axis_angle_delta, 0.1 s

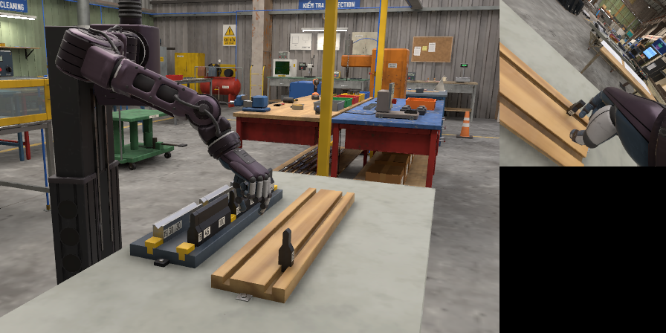R 459 -507 128, 0 1 -100, 96 -29 -1, 14, tips 13 21 104, 13 58 105, 5 36 62, -8 34 55, -18 33 49. Base. Camera 542 -1367 404, -10 97 -22, 99 11 2

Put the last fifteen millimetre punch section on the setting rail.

position: 4.8 -1.8 -0.7; rotation: -0.71 -0.31 0.63 0.8; gripper: 1.4; thumb: 0.0 0.0 0.0; index: 0.0 0.0 0.0; middle: 0.0 0.0 0.0; ring: 0.0 0.0 -0.1; little: 0.0 0.0 0.0
base: 0.0 0.0 0.0
